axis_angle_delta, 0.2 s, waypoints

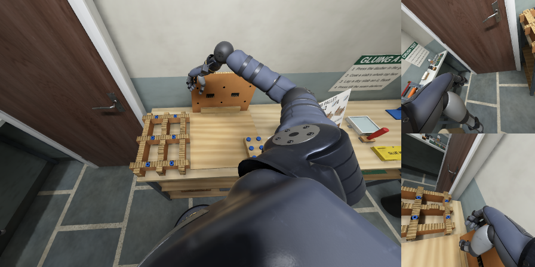R 564 -365 297, 0 8 -100, 94 35 3, 36, tips 15 21 124, 21 73 125, 4 72 125, -12 73 122, -28 75 109. L 380 420 257, 0 0 -100, -100 0 0, 96, tips 15 12 123, 21 -106 124, 4 -106 125, -13 -107 122, -28 -104 102. Base. Head -38 55. Camera 107 -44 724, 45 -35 -82, -61 -79 0

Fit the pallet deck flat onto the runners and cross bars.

right position: 0.8 -2.6 1.0; rotation: 0.00 0.00 -1.00 9.0; gripper: 3.6; thumb: 0.0 0.0 0.0; index: 0.0 0.0 0.0; middle: 0.0 0.0 0.0; ring: 0.0 0.0 0.0; little: 0.0 0.0 0.0
left position: 0.0 0.0 0.0
base: 0.0 0.0 0.0
